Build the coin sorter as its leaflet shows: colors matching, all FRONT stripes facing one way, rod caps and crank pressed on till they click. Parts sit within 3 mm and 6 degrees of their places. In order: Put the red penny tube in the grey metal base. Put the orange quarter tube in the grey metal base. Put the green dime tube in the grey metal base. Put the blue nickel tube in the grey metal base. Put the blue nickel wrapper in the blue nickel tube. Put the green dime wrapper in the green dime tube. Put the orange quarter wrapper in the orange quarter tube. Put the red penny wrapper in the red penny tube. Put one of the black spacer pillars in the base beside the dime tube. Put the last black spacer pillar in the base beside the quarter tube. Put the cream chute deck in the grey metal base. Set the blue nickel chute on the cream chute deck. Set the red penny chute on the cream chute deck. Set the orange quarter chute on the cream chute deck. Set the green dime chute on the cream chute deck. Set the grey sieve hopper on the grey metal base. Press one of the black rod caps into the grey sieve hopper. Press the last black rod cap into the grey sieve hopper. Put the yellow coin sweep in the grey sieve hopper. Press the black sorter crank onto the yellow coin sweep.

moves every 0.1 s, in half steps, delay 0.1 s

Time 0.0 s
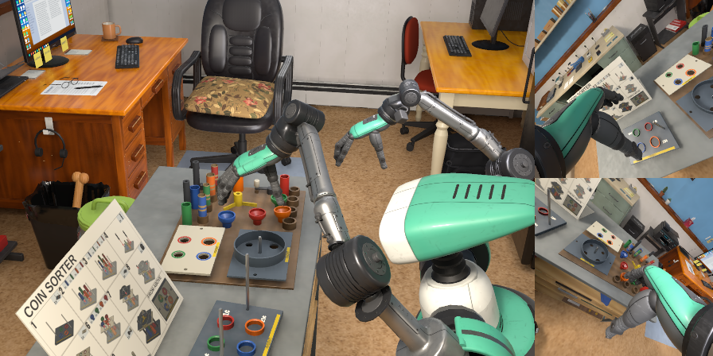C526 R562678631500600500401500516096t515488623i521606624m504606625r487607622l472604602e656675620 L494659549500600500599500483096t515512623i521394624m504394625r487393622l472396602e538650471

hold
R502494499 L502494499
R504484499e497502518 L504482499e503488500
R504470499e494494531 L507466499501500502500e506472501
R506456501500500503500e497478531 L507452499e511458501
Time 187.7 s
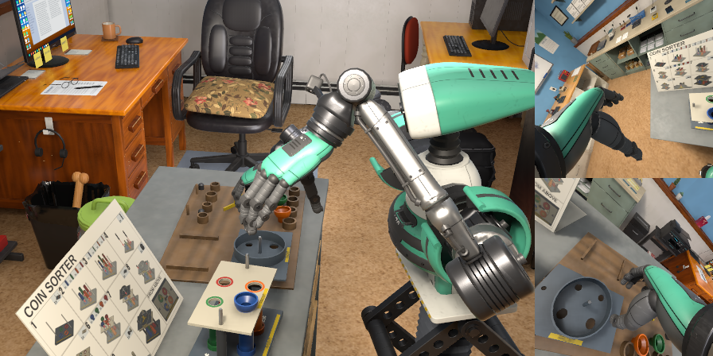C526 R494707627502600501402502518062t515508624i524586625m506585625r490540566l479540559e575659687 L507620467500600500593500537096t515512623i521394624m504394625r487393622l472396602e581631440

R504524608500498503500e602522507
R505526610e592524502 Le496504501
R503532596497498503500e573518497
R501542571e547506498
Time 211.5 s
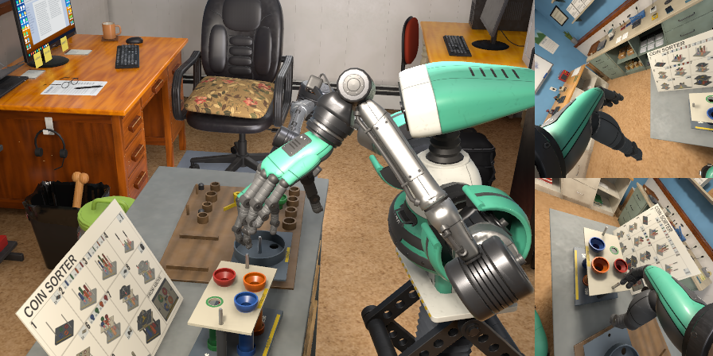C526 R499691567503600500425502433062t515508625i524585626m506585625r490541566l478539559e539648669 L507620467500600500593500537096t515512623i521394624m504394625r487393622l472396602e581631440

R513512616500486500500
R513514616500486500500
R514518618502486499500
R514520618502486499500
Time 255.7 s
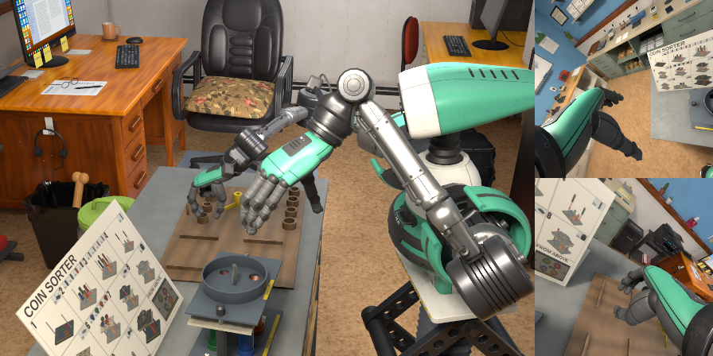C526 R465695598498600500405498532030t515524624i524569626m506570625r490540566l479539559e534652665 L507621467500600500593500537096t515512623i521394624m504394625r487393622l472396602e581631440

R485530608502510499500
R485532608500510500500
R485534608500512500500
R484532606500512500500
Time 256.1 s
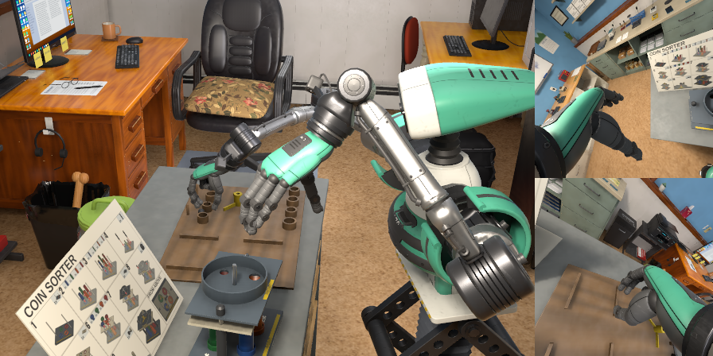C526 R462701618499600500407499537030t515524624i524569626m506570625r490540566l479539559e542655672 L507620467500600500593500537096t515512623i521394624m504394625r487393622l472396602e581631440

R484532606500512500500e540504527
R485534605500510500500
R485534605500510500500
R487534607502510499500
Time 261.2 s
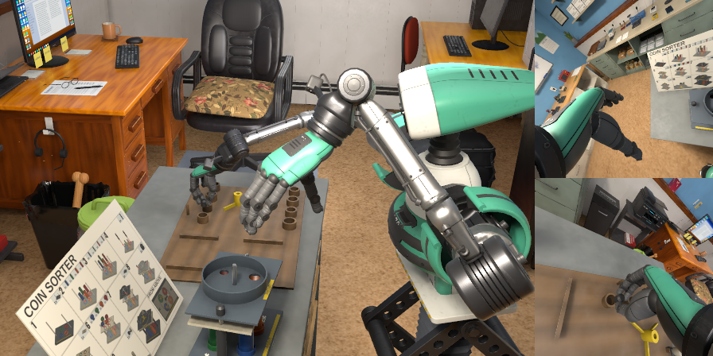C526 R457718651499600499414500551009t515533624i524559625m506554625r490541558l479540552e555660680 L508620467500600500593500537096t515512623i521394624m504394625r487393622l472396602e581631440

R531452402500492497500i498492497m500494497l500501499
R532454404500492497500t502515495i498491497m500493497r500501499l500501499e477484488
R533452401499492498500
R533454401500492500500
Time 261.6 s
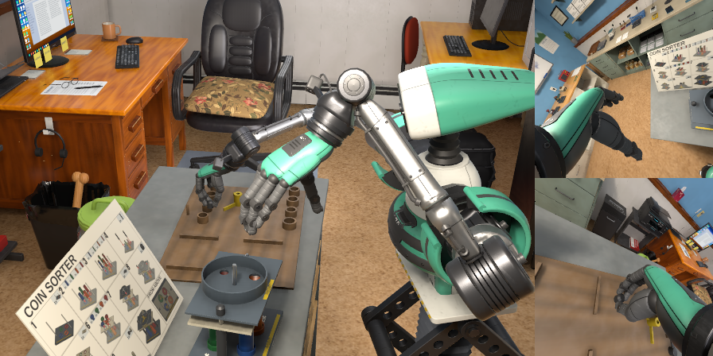C526 R464708631499600499411500546009t515533624i524559625m506554625r490542557l478541551e551657678 L507621467500600500593500537096t515512623i521394624m504394625r487393622l472396602e581631440

R533456401500492500500i498490497r499501499l500501500
R533458401499492498500
R534460400499492498500
R534460400499492498500e453478461
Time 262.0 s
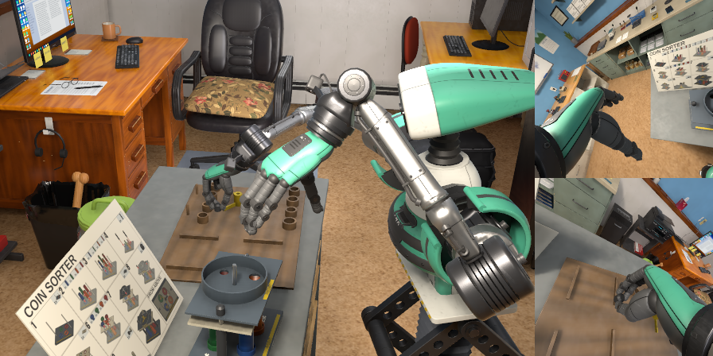C526 R471700613499600499409500542009t515533624i524559626m506554625r490542556l478542551e545655675 L507620467500600500593500537096t515512623i521394624m504394625r487393622l472396602e581631440

R534462400502492499500e448476452
R534464400502494499500e446472443
R534468397500494500500t501512497i498491497m500494498r500501500
R534468397500492500500t501514496m499493497
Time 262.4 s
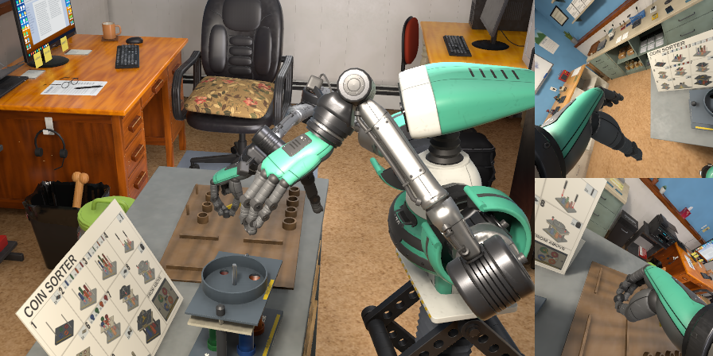C526 R479691590499600500407499537009t515533624i524559626m506554626r489543556l478542551e532649662 L507620467500600500593500537096t515512623i521394624m504394625r487393622l472396602e581630440

R536472398499492498500t501515495i498490496
R533470398499492498500e456474425
R533472398500492500500m500494497e460472416
R536472396500492500500e471456415 Le500502500
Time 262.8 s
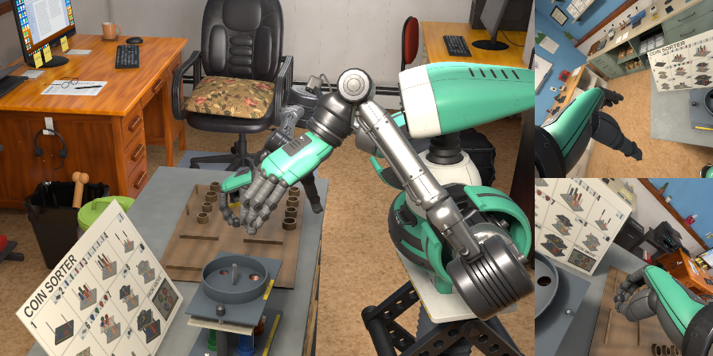C526 R486686568499600500405499531008t515533624i524558625m506554625r490543556l478542551e522645646 L507621467500600500593500537096t515512623i521394624m504394625r487393622l472396602e581631440

R532484407499492498500e479462424
R524506428500494500500e484482443
R516526456498496501500
R508528481t501511497i499493498m500496498
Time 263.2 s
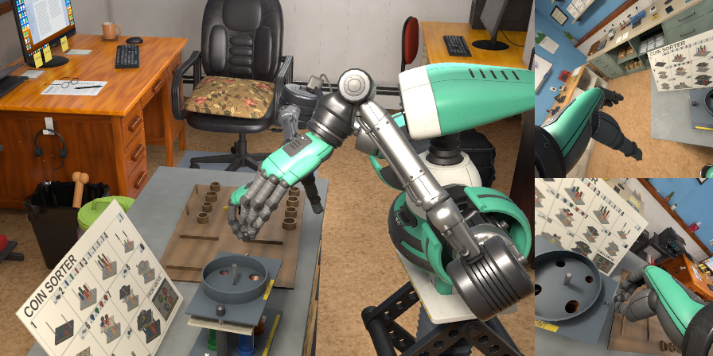C526 R492685553499600500404499527009t515533624i524558625m506554625r490543556l478542551e519640634 L508620466500600500593500537096t515512623i521394624m504394625r487393622l472396602e581631440

R503520497499498498500
R500510503
hold
R500502500
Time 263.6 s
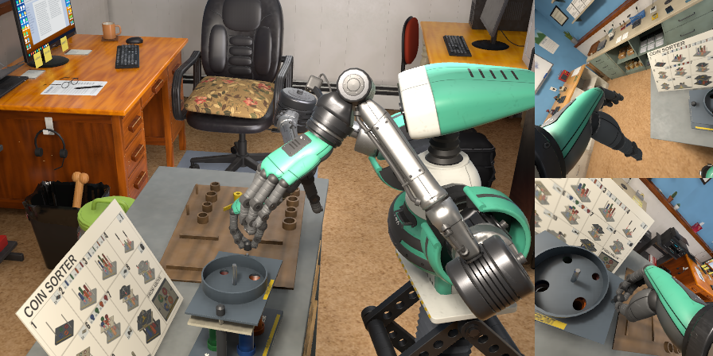C526 R492689552500600500404500526009t515532624i524558626m506554626r490543556l478542551e518642632 L507620467500600500593500537096t515512623i521394624m504394625r487393622l472396602e581631440

hold
hold
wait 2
R501500502
R500504503498500501500
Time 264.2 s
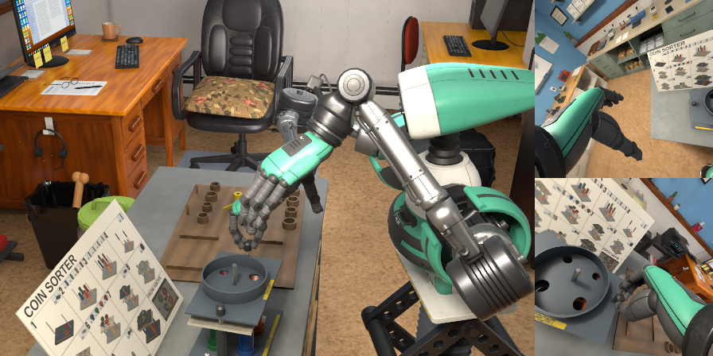C526 R492689552500600500404500526009t515532624i524558626m506554626r490543556l478542551e518642632 L507620467500600500593500537096t515512623i521394624m504394625r487393622l472396602e581631440

R498508504
R497510503
R498510501498500501500
R500510500
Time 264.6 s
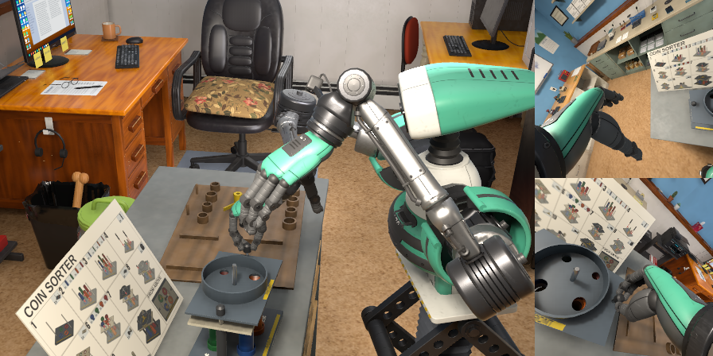C526 R492691553499600499404500526009t515532624i524558626m506554626r490543556l478542551e518643633 L507620467500600500593500537096t515512623i521394624m504394625r487393622l472396602e581631440

R501510502
R501510502
R500512500
R500512500
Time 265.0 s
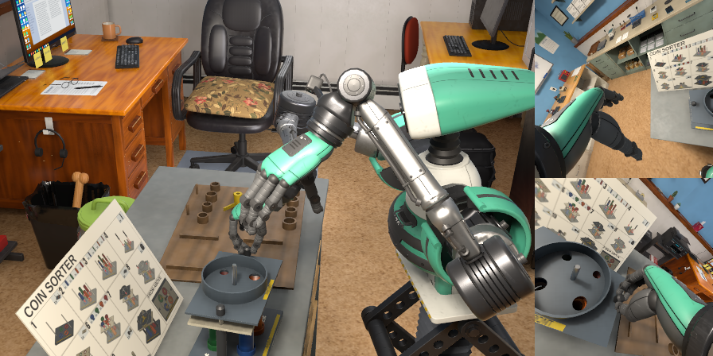C526 R492693553499600498404499526009t515532624i524558626m506554626r490543556l478542551e518644633 L507620467500600500593500537096t515512623i521394624m504394625r487393622l472396602e581631440

R500510500
R500508500
hold
R500502500
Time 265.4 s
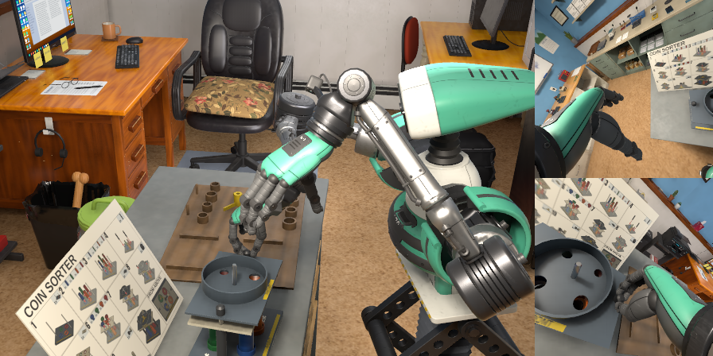C526 R491696553499600498404499526009t515532624i524558626m506554626r490543556l478542551e518645633 L507620467500600500593500537096t515512623i521394624m504394625r487393622l472396602e581631440

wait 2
R500504500t502512497i498492497
R500508500t502511497m500497499
R500510500t502513496m500496498
R500512500t503515495i498491497
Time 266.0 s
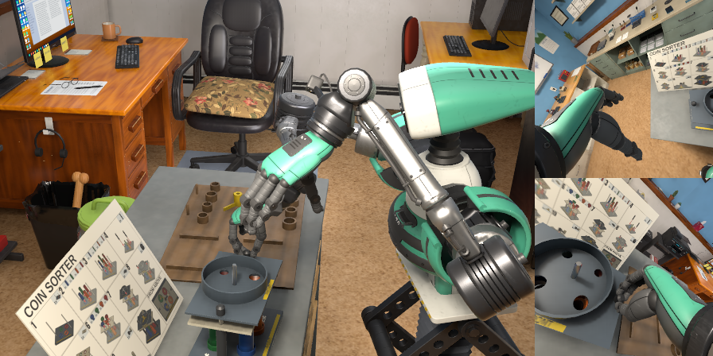C526 R491696553499600498404499526009t515532624i524557625m506554625r490543556l478542551e518645633 L508620467500600500593500537096t515512623i521394624m504394625r487393622l472396602e581631440

R500512500t503516495m500495498
R500512500
R500512500i498491496
Rm499495498
R500514500
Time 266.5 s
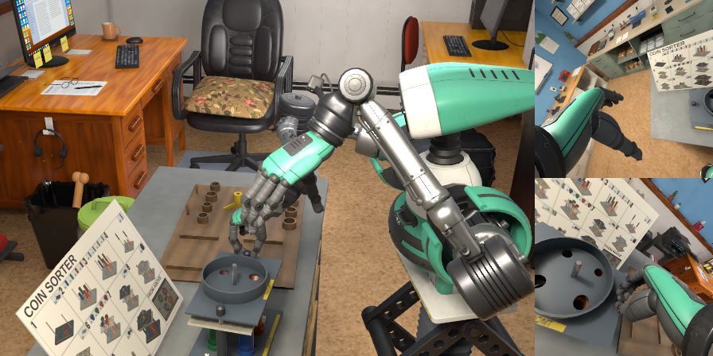C526 R492696553498600498404499526009t516532624i524557625m507554625r490543556l478542551e518645633 L508620467500600500593500537096t515512623i521394624m504394625r487393622l472396602e581631440

R500514500
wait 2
R500506500t501508498i499496499m500498499
R500502500t499500500i500499500m500499500
R500502500t500499500i500501500m500501500
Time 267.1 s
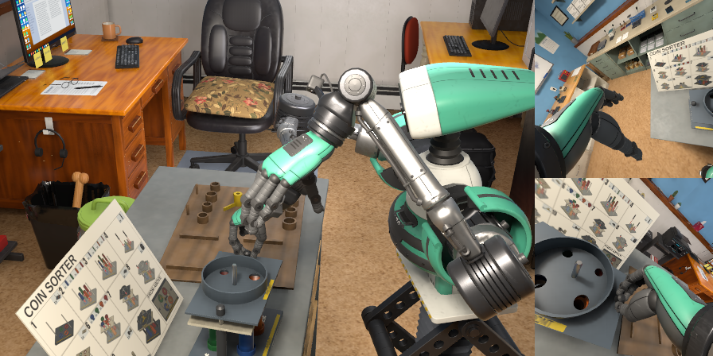C526 R492696553499600498404499526009t515532624i524558625m506554625r490543556l478542551e518646633 L508620467500600500593500537096t515512623i521394624m504394625r487393622l472396602e581631440

R500502500t500498500i500501500m500502500
Rt500498500i500502500m500503500
R500498500t500498500i500503500m500503500
R500488500t500492500i500510500m500514500r500498503l501498502
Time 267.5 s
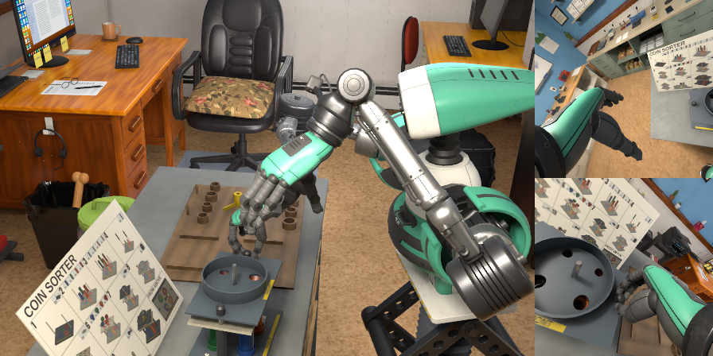C526 R491697553499600498404499526013t515530624i524559625m506556625r490543556l478542551e518646633 L507620467500600500593500537096t515512623i521394624m504394625r487393622l472396602e581631440

R500474503t500488500i500513500m500517500r500499503l500499503
R499460521t500492500r500498506l501498506
R497454547t500497500m500506500l500499504
R492470579
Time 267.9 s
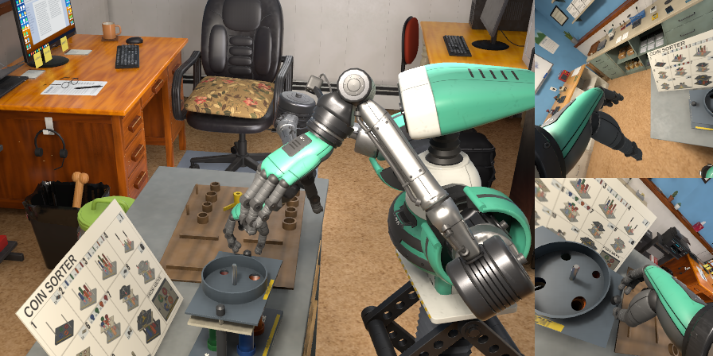C526 R491691556499600498404499526038t515520624i524572625m506573625r490541561l478540555e519643638 L507621467500600500593500537096t515512623i521394624m504394625r487393622l472396602e581631440

R490494604r500500502l500500502e542506595
R489510615500500497500r500500502e554512603
R490512617r500500502e564518603
R490512614r500500502l501500501e571522597
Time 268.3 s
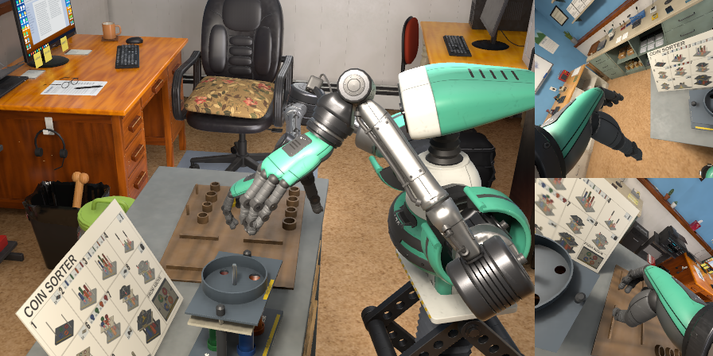C526 R489689577500600498403500526038t515520625i524573625m506573625r490541564l478540558e530646659 L507620467500600500593500537096t515512623i521394624m504394625r487393622l472396602e581631440

R490514614e579526590
R490516614e583526576
R490518614l500499501
R490518614
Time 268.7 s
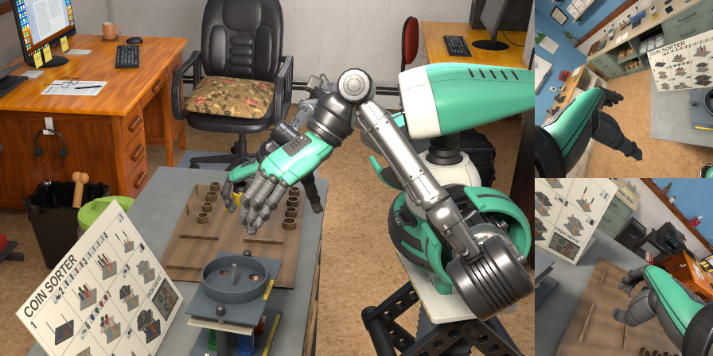C526 R487692601500600498403500526038t515520625i524573625m506573625r490541565l479540559e548651676 L507620467500600500593500537096t515512623i521394624m504394625r487393622l472396602e582630440

R493524614
R492524613
R489524613
R489526613
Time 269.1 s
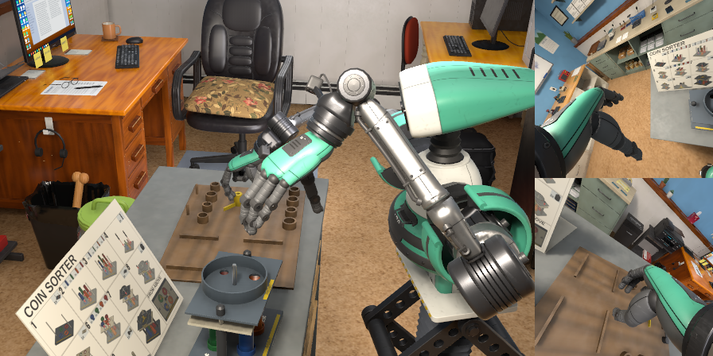C526 R485697621500600498403500526038t515520625i524573625m506573625r490541566l478539559e562655683 L507620467500600500593500537096t515512623i521394624m504394625r487393622l472396602e582630439

R492528613
R493530612e563516510
R492532610e553516508
R489534610e542512504
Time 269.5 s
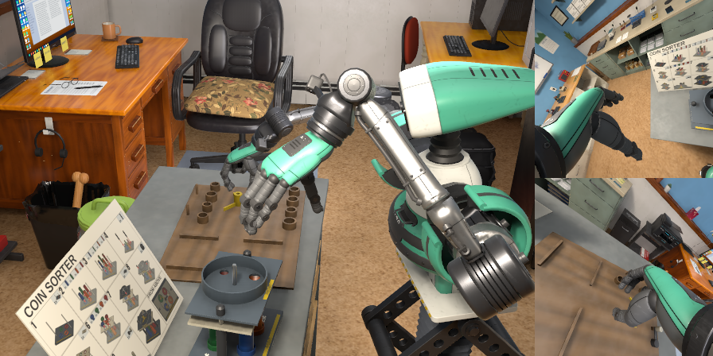C526 R482703648500600498403501526038t515520625i524573625m506573625r490541566l478539559e580659688 L508621467500600500593500537096t515512623i521394624m504394625r487393622l472396602e581631440

R489532610e534506503
R492534610502500499500e525504503
R494534606e517504502
R494544588e508502501
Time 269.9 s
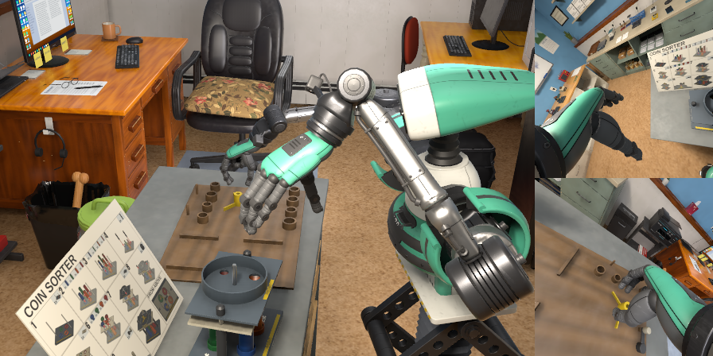C526 R480710668501600499403501526038t515520625i524573625m506573625r490541566l478539559e585660688 L507620467500600500593500537096t515512623i521394624m504394625r487393622l472396602e581631440

R495552563e503502500
R498546533e498500501
R500532510e498500501
R501516502e498500501
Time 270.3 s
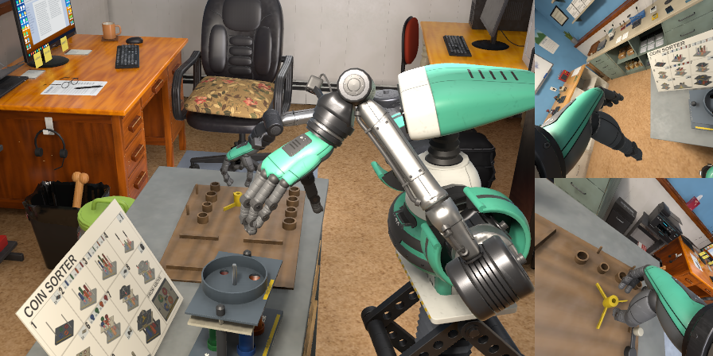C526 R479719682501600499403502526038t515520625i524573625m506573625r490541566l478539559e586661688 L507620467500600500593500537096t515512623i521394624m504394625r487393622l472396602e581631440

R502508499e498500501
Re500500500
hold
hold
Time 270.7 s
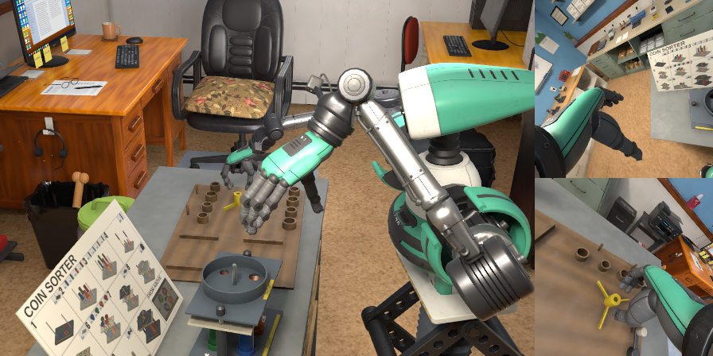C526 R479722682501600499403501526038t515520625i524573625m506573625r490541566l478539559e586660688 L507620467500600500593500537096t515512623i521394624m504394625r487393622l472396602e581631440

hold
hold
R499516498501500502500
R499532498
R499540498501500502500
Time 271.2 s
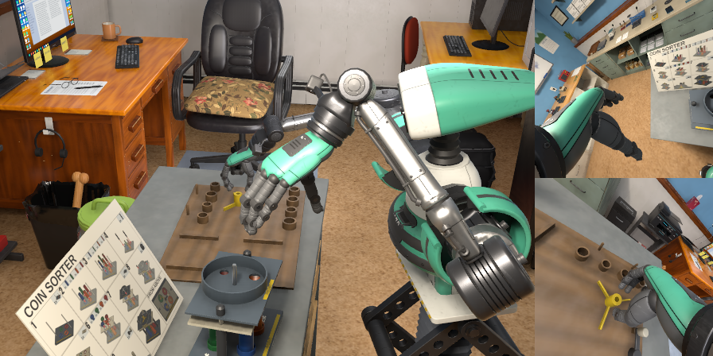C526 R479724682500600499403501526038t515520625i524573625m506573625r490541566l478539559e586660688 L508620467500600500593500537096t515512623i521394624m504394625r487393622l472396602e581631440

R500538500
R500524500
hold
R500500500
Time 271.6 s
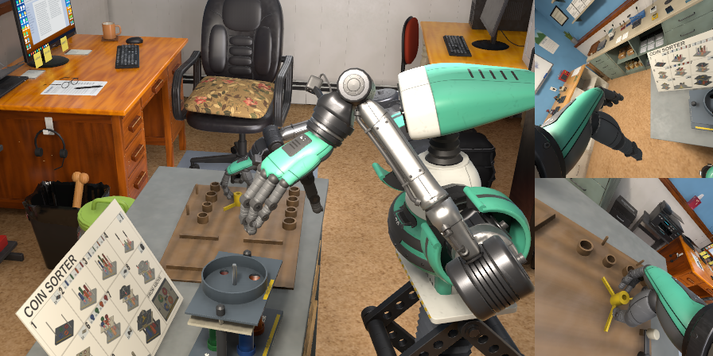C526 R478730682500600500403500526038t515520625i524573625m506573625r490541566l478539559e584660688 L507620467500600500593500537096t515512623i521394624m504394625r487393622l472396602e581631440

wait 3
Rt500506500i499496500m500495500
hold
Ri500496500m500495500
Rt500505500i500496500m500495500
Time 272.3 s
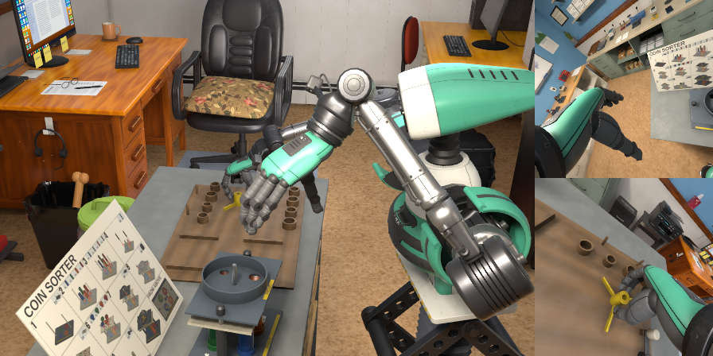C526 R478730682500600500403500526029t515525625i523569625m506568625r490541566l478539559e584660688 L507620467500600500593500537096t515512623i521394624m504394625r487393622l472396602e581631440

Rt500504500i500496500m500495500
Rt500505500i500496500m500495500
Rt500505500i500496500m500495500
Rt500499500i500496501m501500500
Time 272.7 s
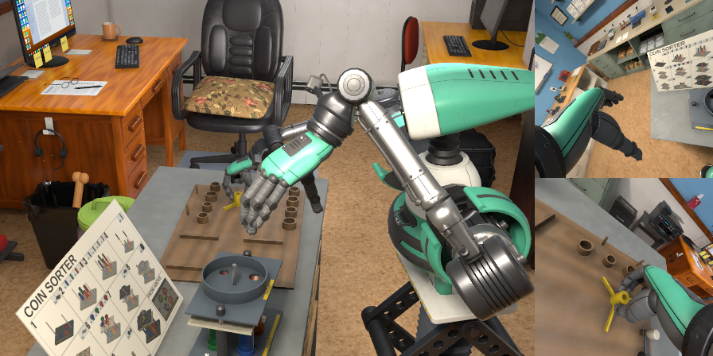C526 R478730682500600500403500526021t515529625i524565625m506564626r490541566l478539559e584660688 L507620467500600500593500537096t515512623i521394624m504394625r487393622l472396602e581631440

Ri500496500
Rt500506498i500499499m500497498
Rt501514497i499498499m499494498r500500498l501501498
Rt501515496r500500497
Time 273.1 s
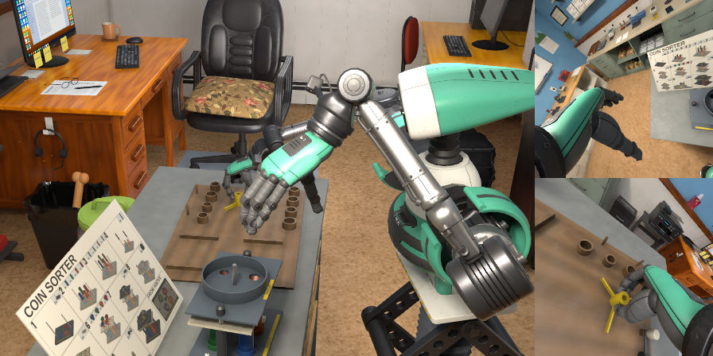C526 R478730682500600500403500526020t515529624i524563625m506564625r490541565l478539559e584660688 L507620467500600500593500537096t515512623i521394624m504394625r487393622l472396602e581631440

R500492500t501512497i499497499m500494498l501501497
R500482500i500495499m500493498r500500497
R501464492500496500500t500510497i500495498r500500497l501500498
R500446474500488500500l500500498
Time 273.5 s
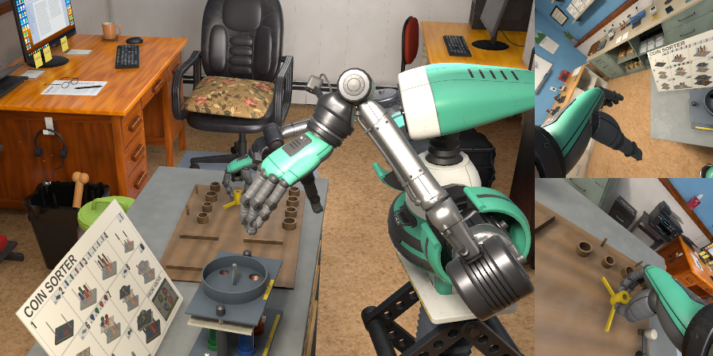C526 R478727681500600500403500525018t515531624i524564625m506564626r490541562l479540556e585660688 L507620467500600500593500537096t515512623i521394624m504394625r487393622l472396602e581631440

R501438448500478500500r500500497l500500498
R502442421500472500500
R504448404500470500500i499497499r500501497l500501498e493502501
R503454397500470500500t501512497i499496499m500493497l500501498e486502501
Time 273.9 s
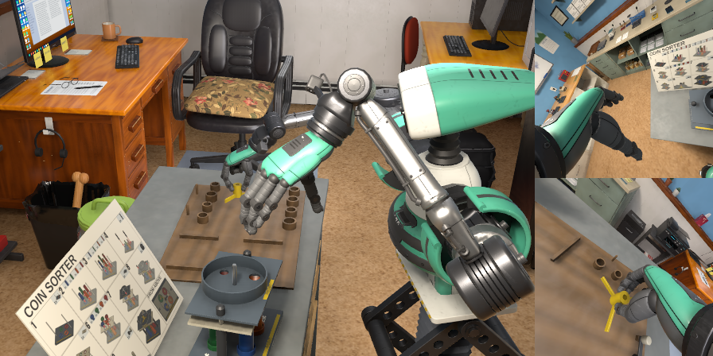C526 R479715666500600500400500507019t515530624i524563625m506564626r490541559l479540554e586660688 L508620467500600500593500537096t515512623i521394624m504394625r487393622l472396602e581631440

R503456397499470498500t501513497i499495499m500492497r500501498l500501498e479500499
R503456397499470498500t501512497i499496499r500501498l500501498e475496497
R504456398499470498500t501513497i499495499e466496497
R503456397500470500500t501512497i499496499r500501499
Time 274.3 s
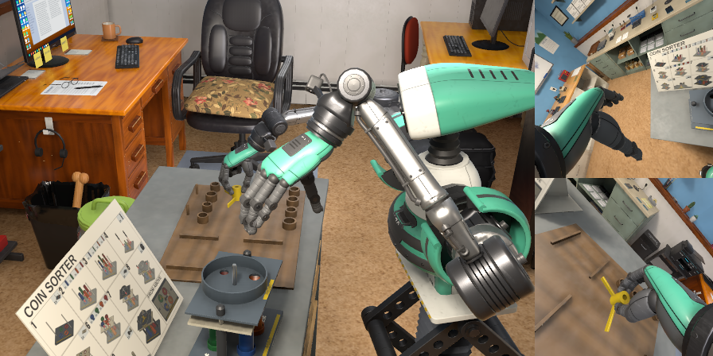C526 R480707648500600500401500488018t515530624i524563625m507564626r490542556l478541551e582660688 L507620467500600500593500537096t515512623i521394624m504394625r487393622l472396602e581631440

R503456397498470501500t500510497m499493497
R503456397497470500500
R503458397499470498500t500511497
R503460394500470500500t500511497
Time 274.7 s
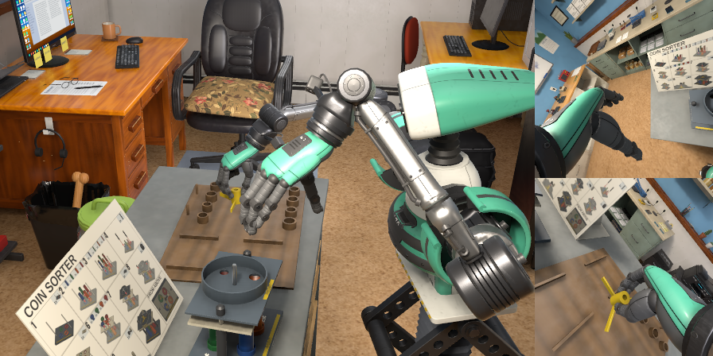C526 R481697623500600500406500465019t515530624i523563625m506563625r490543556l478542551e570657686 L507620467500600500593500537096t515512623i521394624m504394625r487393622l472396602e581631440

R503462394500470500500
R505462395499470498500e434476476
R505462395498470501500e432472471
R503462394498470501500e430470465
